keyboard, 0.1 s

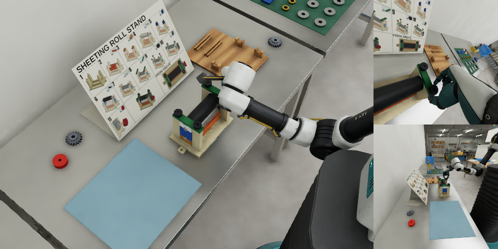R 126 1083 881, 0 100 -1, -1 1 100, 17, tips 15 25 124, 16 69 125, 7 45 63, -10 42 56, -22 42 51. Base. Camera 1233, 0 82 57, 100 0 0

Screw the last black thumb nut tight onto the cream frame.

> q12
